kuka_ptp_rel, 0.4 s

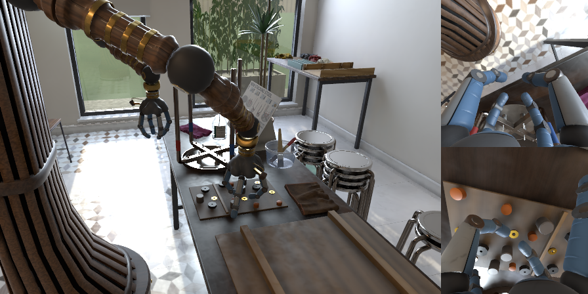R joints 36 69 -122 78 73 -56 -95, 668 -212 20, -1 1 -100, -84 54 1, 30, tips 0 -25 163, 146 0 157, 0 25 162, -146 0 157. L joints 79 67 -132 128 44 -75 -11, 392 293 109, 0 0 -100, -27 96 0, 52, tips 0 36 179, 36 0 179, 0 -35 179, -36 0 179. Torso joints 499. Base. Camera 301 -1199 685, 24 88 -40, 96 -26 1

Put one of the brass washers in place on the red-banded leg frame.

R: PTP_REL {A1 -0.50, A2 -1.14, A3 -0.04, A4 -1.80, A5 -0.19, A6 0.59, A7 -0.80}
R: GRIP(31.0)
L: GRIP(52.3)
